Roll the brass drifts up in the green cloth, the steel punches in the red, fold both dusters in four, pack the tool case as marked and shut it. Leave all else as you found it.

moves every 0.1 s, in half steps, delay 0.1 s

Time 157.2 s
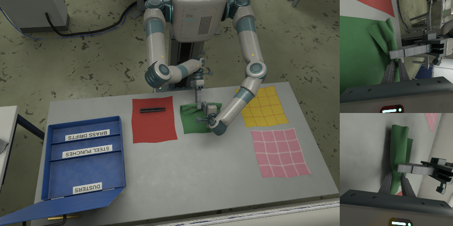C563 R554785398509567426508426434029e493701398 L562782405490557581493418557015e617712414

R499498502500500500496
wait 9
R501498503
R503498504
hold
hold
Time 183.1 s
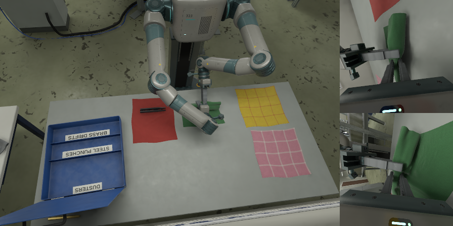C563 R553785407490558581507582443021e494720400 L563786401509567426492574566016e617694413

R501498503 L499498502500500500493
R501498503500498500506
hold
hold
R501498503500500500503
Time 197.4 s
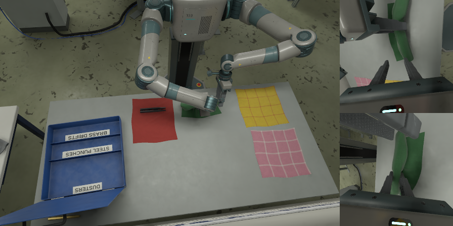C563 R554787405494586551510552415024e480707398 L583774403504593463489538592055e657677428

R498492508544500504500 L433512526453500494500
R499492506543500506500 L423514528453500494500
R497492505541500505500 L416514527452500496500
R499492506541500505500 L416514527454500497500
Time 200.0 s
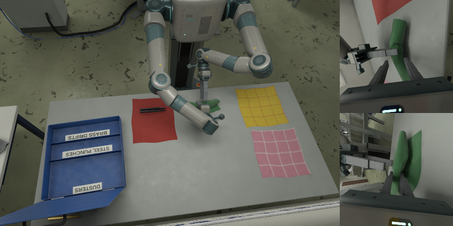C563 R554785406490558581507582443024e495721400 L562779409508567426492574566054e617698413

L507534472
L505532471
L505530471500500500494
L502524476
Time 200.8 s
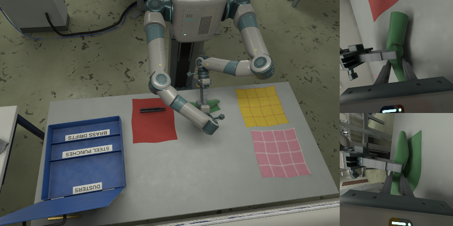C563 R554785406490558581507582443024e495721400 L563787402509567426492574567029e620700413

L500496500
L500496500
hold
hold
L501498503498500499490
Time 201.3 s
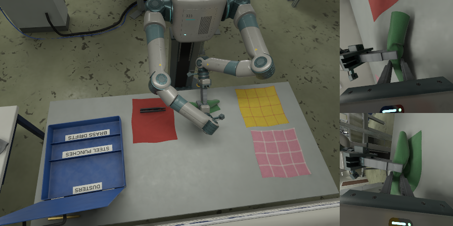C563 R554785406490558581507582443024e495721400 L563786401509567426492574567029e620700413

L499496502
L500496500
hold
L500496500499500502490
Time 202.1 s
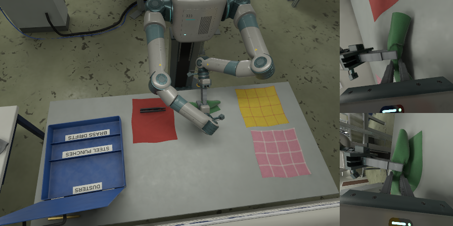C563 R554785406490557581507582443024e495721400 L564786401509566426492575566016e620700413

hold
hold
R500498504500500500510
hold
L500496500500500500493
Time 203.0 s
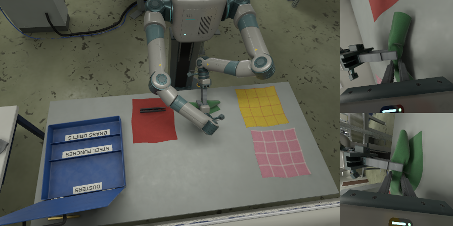C563 R554785406490557582507582443031e495721400 L564786401509567426492574566015e620700413

hold
hold
R499498502500500500500
R499498502500500500504
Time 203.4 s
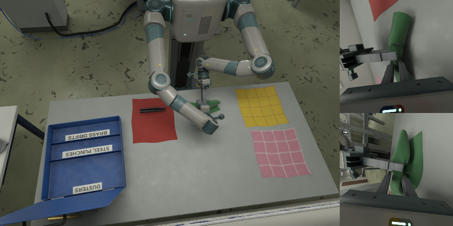C563 R554785406491558581507582443036e494721400 L564786401509567426492574566015e620700413

hold
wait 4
R499492493 L499496502
R500484484497500501497 L499496502502500501500
R499474469 L499494502503500502500
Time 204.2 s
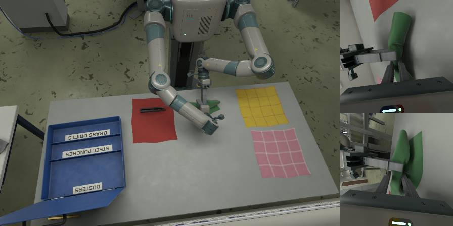C563 R554785406491557581507582443040e495721400 L564786401509567426492574566015e620700413

R497466460495500502500e531472499 L500492500506500501500
R488464456489498499500 L499494502508500502500
R476462457482498499503 L499494502511500501500
R457466467470498497500 L498496503512500502500
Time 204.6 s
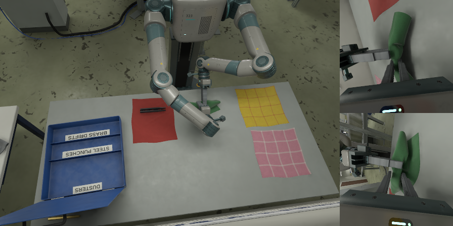C563 R553780400490560579507580440037e496715399 L564786401509569428492572569015e622698414

R439468478462500495503 L498496503517500503500
R425470486456500493500 L500498504519500504500
R423472491454500493500e364426502 L498498503521500503500
R429476497453500494500e377430507 L497498505523500504500
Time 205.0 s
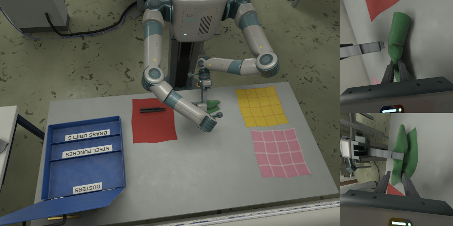C563 R544776395491574566509567426043e478705398 L563786401508575435491566575015e626695414

R442482502456500493503 L499498506525500505500
R460488503457500494500 L501500507532500504500e537470512
R477492503462500495500 L501500507538500505500
R489496503462500495500 L501500507544500507500
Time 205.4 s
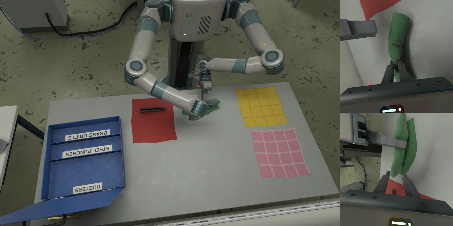C563 R535774395494588546511547412046e463696400 L563787402507584446490554583015e631691416

R494498503463500496500 L500502509546500507500
R496500503463500496500 L500500509548500508500
R498498503464500494503 L499500511548500508500
R498500503464500494500e472476509 L497498510548500508500
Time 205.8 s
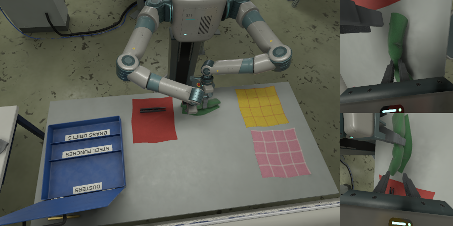C563 R534774395496596528512528405046e457692402 L564787402505595469489532594015e638688418

R500498504464500494500 L497498510546500507500
R500498504463500496500 L498496508546500507500
R501498507463500496500 L500496509546500507500
R502498505463500496500 L500496509546500507500
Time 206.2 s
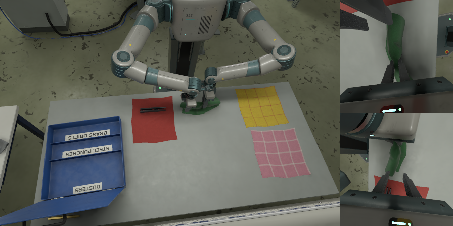C563 R534774395499600509512509401049e453688403 L563788404501600494488507599015e641689419

R502498505463500496503 L499494511546500507500e499530497
R502498505463500496500 L499494511546500507500e491536495
R502496505463500496500e494486503 L497492510546500507500e484540491
R502496505463500496500 L497492510549500507500e478548490
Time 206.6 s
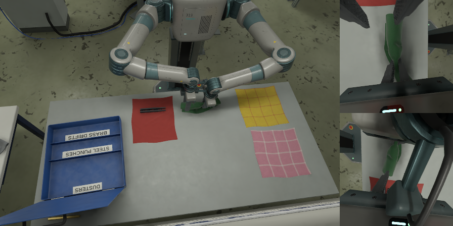C563 R534774396501599490512490401052e451686404 L563787405498598518488482598015e640694418

R504494505462500495503e505492498 L497492510549500507500e474552490
R506496506462500495500 L500490509549500507500e467552489
R509498509462498495500 L500492509546500507500e464554491
R523502520460500494500 L500492509544500507500e461556492
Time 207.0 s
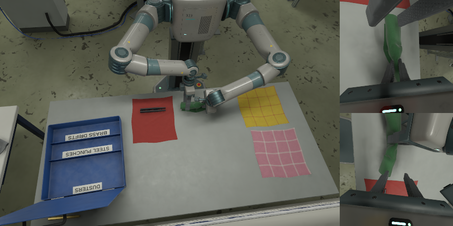C563 R534773396503595470512470405055e453685404 L563787406495590543489457589015e636701417

R541506532457500494503 L498490508543500508500e456554489
R558514544455500495500 L500492509543500506500e449556490
R569516548453498494500 L500494509543500506500e447558493
R574514548451498493500 L501490507543500506500e440556492
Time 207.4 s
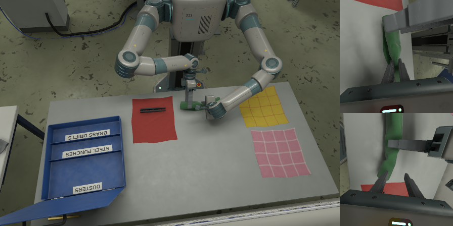C563 R540775400505586450511450414058e467690399 L563786407492577563491437577015e630709416

R572512547452498492500 L501492507540500506500e439556494
R562512544458500493500 L501494507536500506500e443550496
R549506534467500493500e623546502 L499492506528500504500
R532502525e582520505 L500494504517500503500
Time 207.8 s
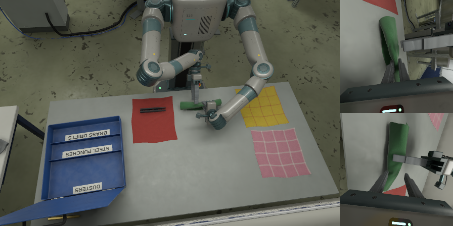C563 R550777406508572431509430429058e491701398 L563785407490562578493422562015e623716415

R516500513489500499500
hold
hold
L499496502
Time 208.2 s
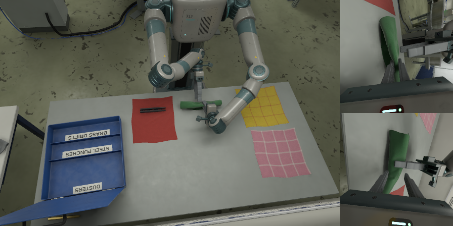C563 R553778408509567426508426434058e497702398 L563785407490558581493418557015e621718415

hold
L499496502502500501500
R502506501
R503518495
R505530487
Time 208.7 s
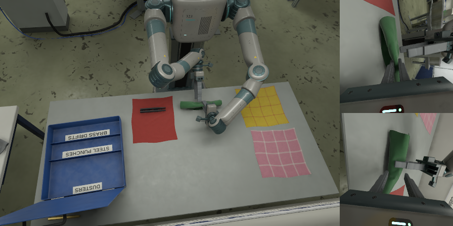C563 R553778408509567426508426434058e498702398 L563785407490557581493418557015e621718415

R504534477
R505534471
R503530470500500500494
R504524472
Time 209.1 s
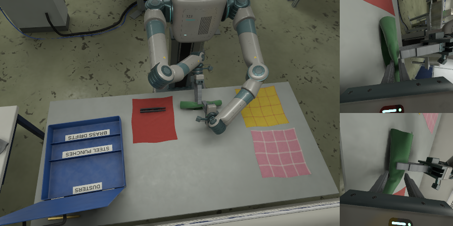C563 R554783405509567426508426433058e496705398 L563785407490557581493418557015e621718415

R502518476500500500488
R503512483
R500504491
hold
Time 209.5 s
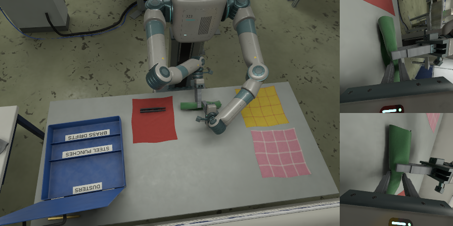C563 R555786401509567426508426433042e494705398 L563785407490557581493418557015e621718415

R500498500
R500498500500500500490
hold
R499498502500500500490
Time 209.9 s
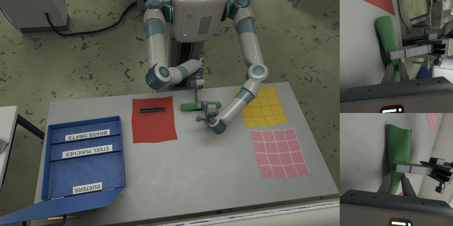C563 R555786400509567426508426433033e493705398 L563785407489557581493418557015e621719415

R499498502500500500490
R501498503500500500490
R501498503500500500490
R501500503500500500490
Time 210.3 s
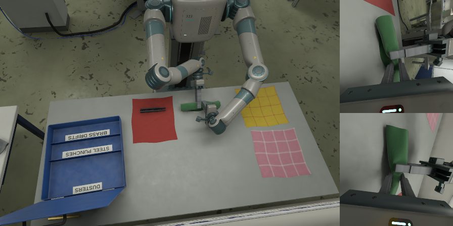C563 R555786400509567426508426434027e494705398 L563785407489557582493418556015e621719415

hold
hold
hold
L501498503498500499510
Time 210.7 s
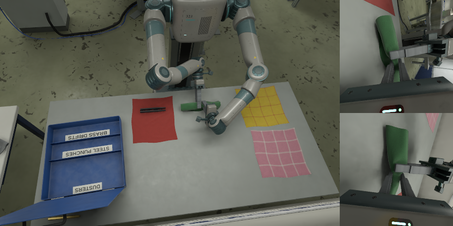C563 R555786400509566426508425434027e494706398 L563785407489557582493418556015e621719415

hold
R501498503502500501490 L499496502498500499497
R499496502502500501491
R501496503500500500490 L499496502500500500503
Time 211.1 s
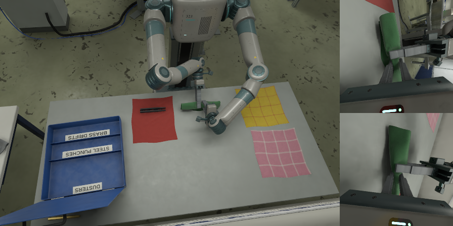C563 R555786400509567426508426434020e494705398 L563785407490557581493418557021e621718415

R501498503500500500490
R501498503500500500491 L500498504499500502503
R499498502500500500491
R499498502500500500492 L500498504499500502503
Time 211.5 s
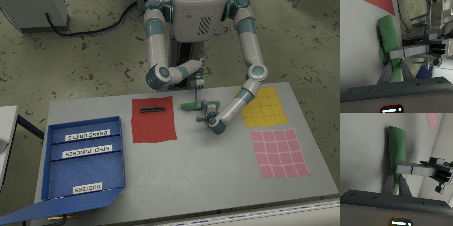C563 R555786400509567426508426434015e494705398 L563785407490557581493418557029e621719415

R499498502500500500492 L499498502500500500500
R499498502500500500493 L499498502
hold
hold
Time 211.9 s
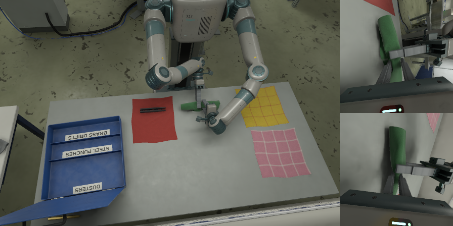C563 R554786400509567426508426433015e494705398 L563785407490557581493418557032e621719415

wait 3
R502496501 L503490495498500499500
R502496501503500499500e497488501 L506484485498500499503
R502494501 L509472471496500500500
R502494501504500500500 L513466461496500500503
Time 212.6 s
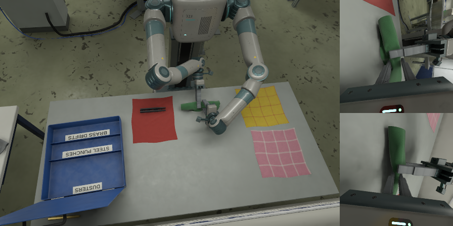C563 R555786400508568427508426433015e494704398 L563783405490558581493418557035e620717415

R501494503505500498500 L520460456492500498500
R502494501507500499500 L532460459488500498500
R499494502512500500500 L558460470477500496500e549444498
R499496502515500502500 L584464485466500495500
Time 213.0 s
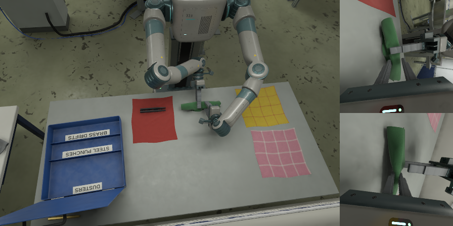C563 R555786400508570429508429430015e492703398 L567778398490562577492422562038e620712414

R500498504518500501500 L605466501459500495500
R502498505520500502500 L614466509455500495500
R502498505520500502500 L617466513453500494500e652418553
R500498504521500503500 L611466514455500495500e641420560
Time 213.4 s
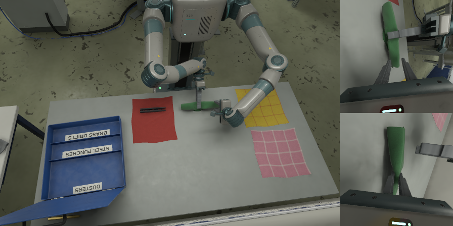C563 R555786400508577437509436424015e488700397 L584773398492578562490438578038e643699419

R498500503528500504500 L588472515462500495500e611434555
R497502505537500504500 L558478514468500496500e580454545
R500504504542500503500 L534486512475500495500
R498502503546500503500 L522488510477500496500
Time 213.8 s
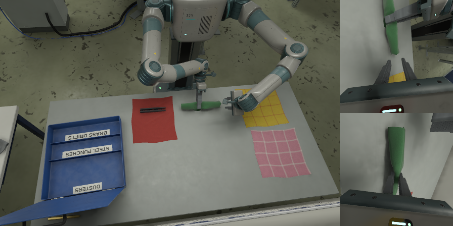C563 R555787400505587450511450414015e482696398 L595770400494589545489455588038e659690427

R500500504546500503500 L517490510479500497500
R500498504548500504500e466482504 L516490511479500497500
R501498507548500504500 L516490513479500497500
R502498505548500504500 L515490515479500497500
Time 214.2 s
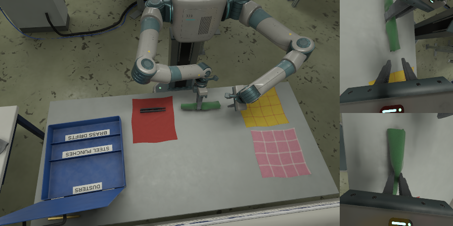C563 R555788401502596474512474404015e476693398 L598769401496594535488465593038e665686431

R500498504546500503500 L514490512479500497500
R500498504546500503500 L514488512479500497500
R500496504546500503500 L514488512479502497500
R501496507548500504500 L516488513479500497500
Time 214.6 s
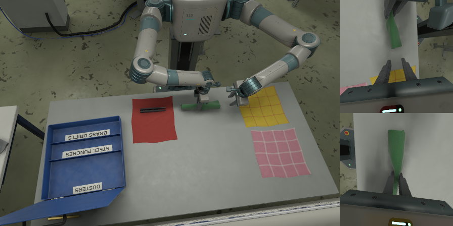C563 R555788401500600498512498401015e474694398 L600767403497597524488476596038e670683435

R501496507548500504500e511530497 L516488513479500497500
R500496509547500506500 L516488513480500498500
R500498509547500506500 L513490514480500498500
R499498511547500506500 L511490513483500497500
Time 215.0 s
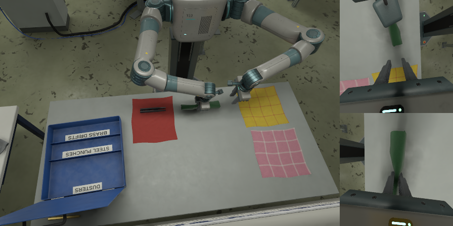C563 R555788402497597524512524404015e476699398 L603766404498599513488487598038e675681440

R497500510548500504500 L509492512485500498500
R498500512548500504500 L508494511488500498500
R497502514548500504500 L507496513489500499500
R498504515547500506500e554554502 L507498513492500498500
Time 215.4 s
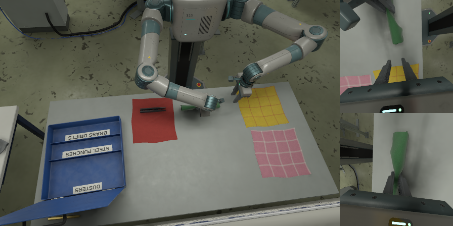C563 R554789403494588547510548413015e480707398 L604765406499600506488494599038e678680443

R498504515547500506500 L507498513492500498500
R498504515545500505500 L505498512492500498500
R497502514539500504500 L506498510493500501500
R498500512531500501500 L502498508494500499500
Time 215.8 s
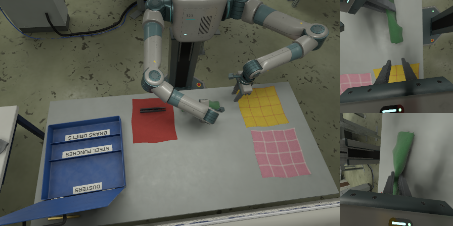C563 R554790405492574567509568427015e488715399 L606765407500600501488499599038e679680445

R498500508520498502500 L501498507
hold
hold
hold
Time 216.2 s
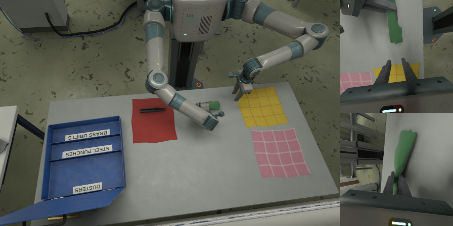C563 R554790406491567573509574433015e491719399 L606765408500600500488500599038e680680445

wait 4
R495496502
L496498503
hold
hold
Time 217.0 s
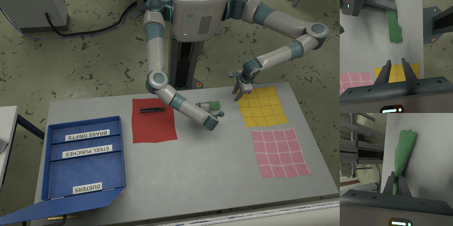C563 R554790406491567573509574433015e491719399 L606765408500600500488500599038e680680445

R499498502503500499500 L497496501
hold
hold
hold
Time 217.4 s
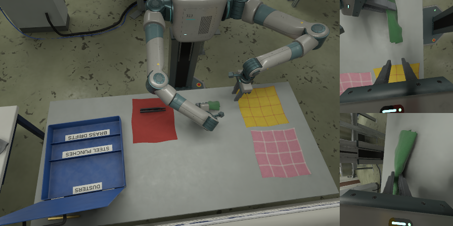C563 R554790406491567574508575434015e491719400 L606765408500600500488500599038e680680445

R497502501500500500504
R497506501497502501510
R496504503496502500507
R497498505491500500509
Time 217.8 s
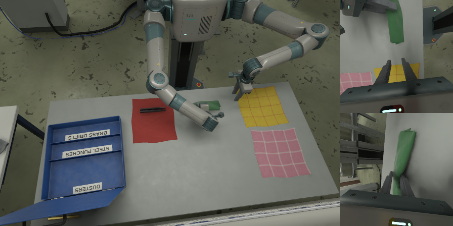C563 R554791406491567573508574433022e491719400 L606765408500600500488500599038e680680445

R496494503483500497500
R499494497474500497523e474464493
R501498487468500496500
R500504475462502495514
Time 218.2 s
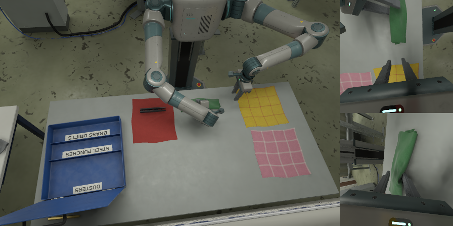C563 R554789407491574567509567427047e487715399 L606765409500600500488501599038e680680445

R501502473460502494500
R501506469457502494512
R500502470457502494500
R500500470457500494500
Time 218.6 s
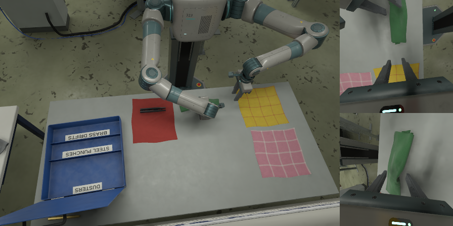C563 R554789404493586551510552415069e482708398 L606765408500600500488500599038e680680445

R500478479457500494500e471440498
R500454491458500493500e467428498
R498432499457500494500e469414501
R498426503458500493500e470414504 L497498505
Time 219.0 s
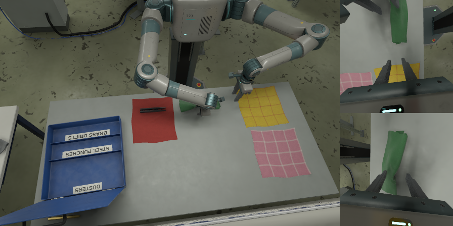C563 R555785400496595531511531406070e477698398 L606765408500600500488500599038e680679445

R498440503468500496500e479436504
Re489464503
hold
hold
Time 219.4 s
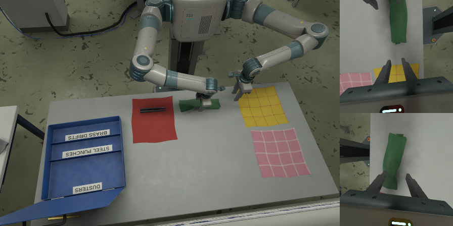C563 R554778401498598517512517402070e474690398 L606765408500600500488500599038e680680445

hold
hold
hold
hold
B500497500
